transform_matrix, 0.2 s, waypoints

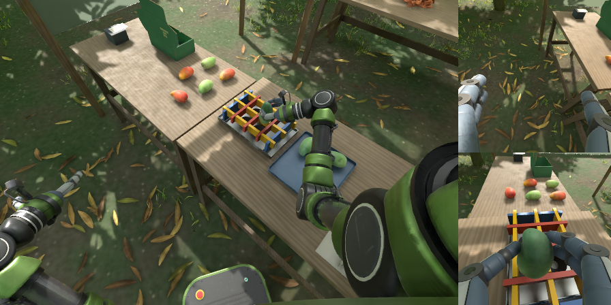R 686 -347 199, 80 29 -53, 42 -90 13, 37, tips 0 -27 144, 12 24 146, -12 31 146. L 472 384 298, 77 28 -57, 34 -94 0, 126, tips 0 75 145, 12 -74 147, -12 -74 147. Base. Head -16 57. Camera 102 -20 862, 52 -15 -84, -27 -96 0
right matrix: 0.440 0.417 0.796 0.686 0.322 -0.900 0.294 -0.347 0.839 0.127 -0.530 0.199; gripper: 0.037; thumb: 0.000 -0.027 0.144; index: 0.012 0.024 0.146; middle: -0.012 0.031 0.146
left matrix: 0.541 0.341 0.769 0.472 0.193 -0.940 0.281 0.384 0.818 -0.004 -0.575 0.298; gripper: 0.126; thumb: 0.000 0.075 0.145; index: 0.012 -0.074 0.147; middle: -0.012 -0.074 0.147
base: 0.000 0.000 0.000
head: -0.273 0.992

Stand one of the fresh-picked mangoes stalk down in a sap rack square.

right matrix: 0.380 0.481 0.790 0.702 0.340 -0.867 0.364 -0.336 0.860 0.130 -0.493 0.183; gripper: 0.023; thumb: 0.000 -0.002 0.135; index: 0.012 0.003 0.139; middle: -0.012 0.010 0.140
left matrix: 0.541 0.341 0.769 0.471 0.193 -0.940 0.281 0.384 0.819 -0.003 -0.574 0.298
base: 0.000 0.001 -0.001
head: -0.264 0.991
